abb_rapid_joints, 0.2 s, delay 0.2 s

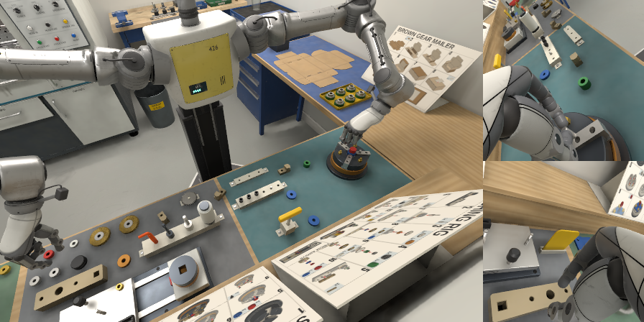R joints 48 112 -68 106 -112 49 -108, 474 -614 170, 0 1 -100, 71 -70 0, 10, tips 16 33 135, 17 71 136, 7 47 81, -11 43 71. L joints 67 86 -80 102 133 -59 -79, 533 394 111, 0 0 -100, 5 100 0, 0, tips 18 -42 123, 19 -62 123, 7 -48 70, -11 -45 62. Torso joints 770. Camera 897 -240 732, -60 27 -75, 47 88 -6
T_ROB_R: MoveAbsJ [48.3,112.2,-67.8,106.2,-111.9,48.5,-108.4], vmax, fine, tool0;
T_ROB_R: g_MoveTo 10.3;
T_ROB_R: Set_thumb [15.6,32.6,134.5];
T_ROB_R: Set_index [16.8,71.2,135.7];
T_ROB_R: Set_middle [6.7,46.9,80.6];
T_ROB_R: Set_ring [-10.9,43.4,71.1];
T_ROB_L: MoveAbsJ [67.4,85.6,-79.8,102.2,132.8,-59.2,-79.1], vmax, fine, tool0;
T_ROB_L: g_MoveTo 0.0;
T_ROB_L: Set_thumb [18.2,-41.8,122.5];
T_ROB_L: Set_index [19.1,-61.8,123.3];
T_ROB_L: Set_middle [7.2,-47.8,69.7];
T_ROB_L: Set_ring [-10.6,-45.5,62.1];
Set_torso [769.8];

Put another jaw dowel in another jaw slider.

T_ROB_R: g_MoveTo 10.6;
T_ROB_R: Set_thumb [15.7,32.6,134.6];
T_ROB_R: Set_index [16.6,71.6,135.7];
T_ROB_R: Set_middle [6.6,46.8,80.5];
T_ROB_R: Set_ring [-10.9,43.4,71.2];
T_ROB_L: MoveAbsJ [66.2,85.1,-79.2,100.6,134.5,-59.5,-81.2], vmax, fine, tool0;
T_ROB_L: Set_thumb [18.9,-46.3,120.4];
T_ROB_L: Set_index [19.8,-57.8,121.5];
T_ROB_L: Set_ring [-10.5,-45.5,62.1];
